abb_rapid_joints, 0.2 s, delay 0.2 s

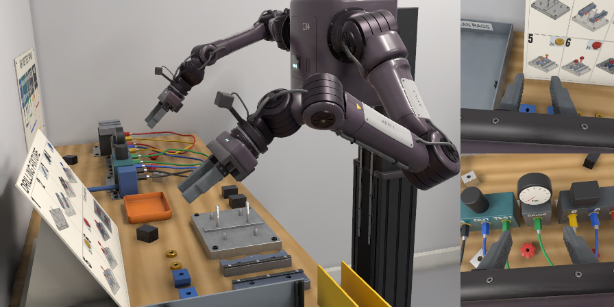R joints 80 103 -97 120 -29 -16 -83, 484 -441 1011, 70 -1 -71, -1 -100 0, 68. L joints -10 38 34 119 -63 -36 -112, 521 419 1060, 82 0 -58, 0 -100 0, 34. Torso joints 788. Base. Camera 668 1273 1358, -24 -93 -26, -96 26 -4
T_ROB_R: MoveAbsJ [79.9,103.3,-97.3,120.0,-29.5,-16.1,-83.1], vmax, fine, tool0;
T_ROB_R: g_MoveTo 68.4;
T_ROB_L: MoveAbsJ [-10.3,38.1,34.1,118.8,-62.8,-35.6,-112.0], vmax, fine, tool0;
T_ROB_L: g_MoveTo 34.4;
Set_torso [787.7];
Set_base [0.0,0.0,0.0];

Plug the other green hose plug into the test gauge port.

T_ROB_R: MoveAbsJ [82.7,111.1,-88.4,126.8,-41.0,-12.1,-79.1], vmax, fine, tool0;
T_ROB_R: g_MoveTo 69.6;
T_ROB_L: MoveAbsJ [-10.1,38.1,33.9,118.7,-62.7,-35.7,-112.0], vmax, fine, tool0;
